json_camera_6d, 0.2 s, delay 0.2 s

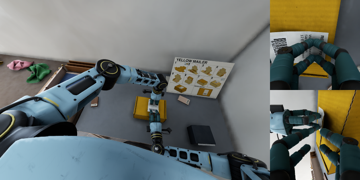R 122 154 645, 2 -68 73, -1 73 68, 18, tips 19 -18 131, 19 17 131, -19 17 131, -19 -17 131. L 138 88 721, -1 61 79, 16 -78 61, 0, tips 19 2 129, 19 -8 131, -19 -5 130, -19 5 129. Base. Camera 1549, 0 -55 -84
{"right": {"position": [0.122, 0.154, 0.645], "rotation": [1.000, 0.018, -0.011, -0.005, 0.729, 0.685], "gripper": 0.018, "thumb": [0.019, -0.018, 0.131], "index": [0.019, 0.017, 0.131], "middle": [-0.019, 0.017, 0.131], "ring": [-0.019, -0.017, 0.131]}, "left": {"position": [0.138, 0.088, 0.721], "rotation": [-0.987, -0.134, 0.087, 0.159, -0.779, 0.606], "gripper": 0.000, "thumb": [0.019, 0.002, 0.129], "index": [0.019, -0.008, 0.131], "middle": [-0.019, -0.005, 0.130], "ring": [-0.019, 0.005, 0.129]}, "base": [0.000, 0.000, 0.000]}

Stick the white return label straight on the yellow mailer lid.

{"right": {"position": [0.172, 0.170, 0.613], "rotation": [1.000, -0.022, 0.015, 0.006, 0.731, 0.682], "gripper": 0.019, "thumb": [0.019, -0.017, 0.130], "index": [0.019, 0.017, 0.131], "middle": [-0.019, 0.018, 0.131], "ring": [-0.019, -0.017, 0.131]}, "left": {"position": [0.137, 0.095, 0.723], "rotation": [-0.987, -0.135, 0.084, 0.159, -0.789, 0.593], "gripper": 0.000, "thumb": [0.019, -0.007, 0.125], "index": [0.019, 0.011, 0.121], "middle": [-0.019, 0.014, 0.120], "ring": [-0.019, -0.010, 0.121]}, "base": [0.000, 0.000, 0.000]}
